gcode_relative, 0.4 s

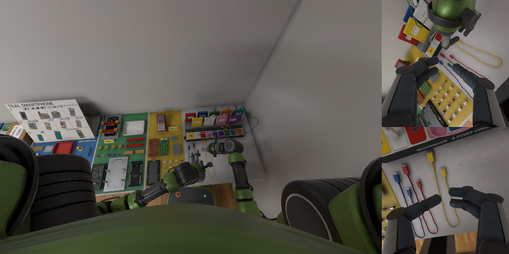R 390 -117 81, 21 4 -98, -2 -100 -4, 12, tips 0 -15 129, 12 14 130, -12 14 130. L 302 -34 187, 71 -10 -70, -62 -55 -55, 26, tips 0 22 146, 12 -21 147, -12 -21 147. Base. Head 3 62. Camera 95 1 953, 47 2 -88, 5 -100 0

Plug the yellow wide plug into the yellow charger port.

T1 G91 G1 X0.7 Y1.9 Z0.0 A-0.1 B0.0 C0.0 S12.6
T2 G91 G1 X0.7 Y2.1 Z-0.1 A0.0 B0.0 C0.0 S25.9
M100 (base) 0.5 -0.3 0.0
